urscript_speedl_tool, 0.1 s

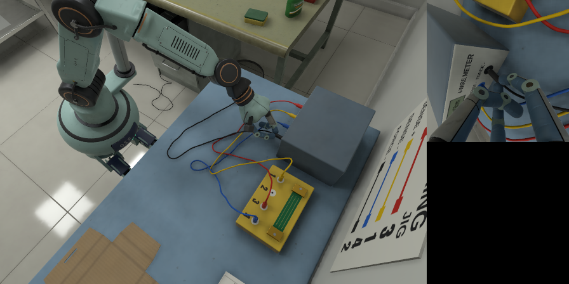R 143 696 417, 59 74 -31, -56 66 50, 16, tips 0 28 102, 9 5 146, -8 5 146. Base. Camera 744, -6 87 49, 100 6 0

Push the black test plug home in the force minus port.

speedl(in_tool([0.000, 0.000, 0.000, 0.00, 0.00, 0.00]), a=5)
rq_move(255)
set_thumb([0.000, 0.000, 0.000])
set_index([0.000, 0.000, 0.000])
set_middle([0.000, 0.000, 0.000])
set_base([0.000, 0.000, 0.00])
